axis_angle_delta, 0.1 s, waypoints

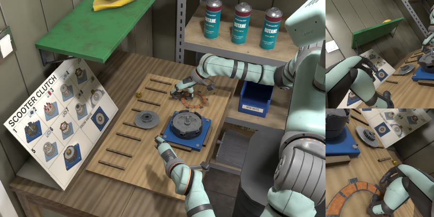R 487 -319 16, 7 3 -100, 93 35 8, 18, tips 13 18 90, 14 61 92, 5 36 63. L 430 51 116, 36 -54 -76, -72 36 -60, 33, tips 13 -8 92, 13 -70 92, 6 -37 62. Base. Camera 155 795 1043, 26 -69 -68, -94 -35 0

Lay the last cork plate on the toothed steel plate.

right position: 0.0 0.1 -0.6; rotation: 0.65 -0.57 0.50 0.8; gripper: 1.8; thumb: 0.0 0.0 0.0; index: -0.1 0.0 -0.1; middle: -0.1 0.0 0.0
left position: -0.1 0.0 0.0; rotation: 0.75 -0.33 -0.57 0.9; gripper: 3.3; thumb: 0.0 0.1 0.0; index: 0.0 0.0 0.0; middle: 0.0 0.0 0.0
base: 0.0 0.0 0.0
